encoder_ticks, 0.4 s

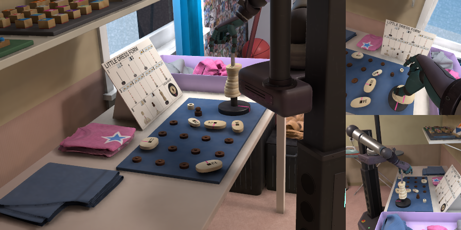R joints 53 63 60 85 -11 46 -42, 578 -5 276, -26 31 -91, 76 65 0, 51, tips 15 1 124, 15 92 125, 6 44 73, -10 39 64, -21 39 58. Torso joints 793. Base. Camera -1131 863 783, 87 -33 -37, -38 -92 -7
2650,2769,2726,3016,1928,2571,1565,51,15,1,124,15,92,125,6,44,73,-10,39,64,-21,39,58,793,0,0,2048

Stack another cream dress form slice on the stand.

2572,2753,2713,3157,1910,2402,1641,52,15,1,124,15,92,125,6,44,74,-10,40,65,-21,39,60,794,0,0,2048
